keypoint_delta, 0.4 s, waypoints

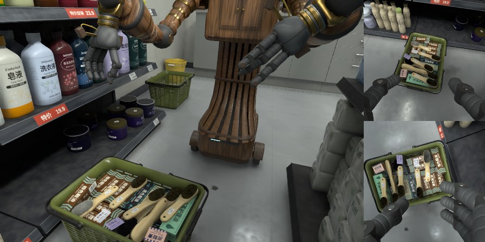R -238 203 719, -14 97 -20, -83 0 56, 44, tips 0 -31 145, 23 30 146, 0 30 146, -23 30 146. L 159 124 571, -72 67 18, 25 0 97, 68, tips 0 44 145, 23 -100 131, 0 -42 146, -23 -100 131. Camera 880, 1 44 90, 100 -3 0

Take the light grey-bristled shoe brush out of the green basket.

R499598500504501498497501503t500500500i500500500m500500500r500500500 L500598500501501504499501495t500500500i500497497m500499500r500497497
